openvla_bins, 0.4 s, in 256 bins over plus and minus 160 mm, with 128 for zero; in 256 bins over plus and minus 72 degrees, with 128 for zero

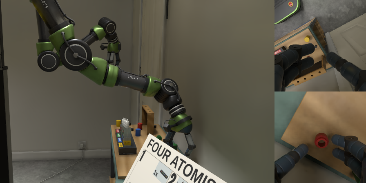R 151 228 936, -3 99 16, -74 -13 66, 35, tips 0 -26 146, 12 25 147, -12 26 147. L -130 -129 1424, -2 99 17, 44 -14 89, 17, tips 0 18 145, 12 -17 147, -12 -16 146. Base. Camera 1251, 3 -99 -16

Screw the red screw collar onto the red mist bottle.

128 143 131 128 128 128 70 128 128 128 128 128 128 128 128 128 128 128 128 128 128 128 35 128 128 128 128 128 128 128 128 128 128 128 128
